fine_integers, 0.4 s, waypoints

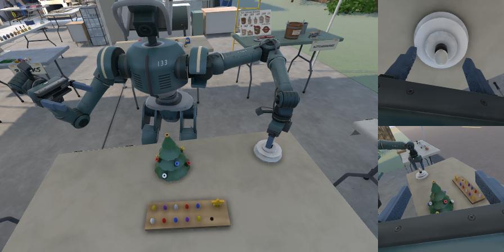R 401 -155 370, 12 98 -14, 99 -12 3, 110. L 241 556 90, 0 1 -100, -86 51 0, 79. Base. Camera 830 295 659, -74 -14 -66, -15 99 -4
40055,-15476,37003,-13917,-12693,-12490,11000,24127,55595,8959,-15561,27227,79,7939,0,0,0

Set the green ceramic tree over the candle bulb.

40048,-15489,37003,-13919,-12693,-12489,11000,25705,52150,13912,-17195,26875,-1258,7939,-8,3,0
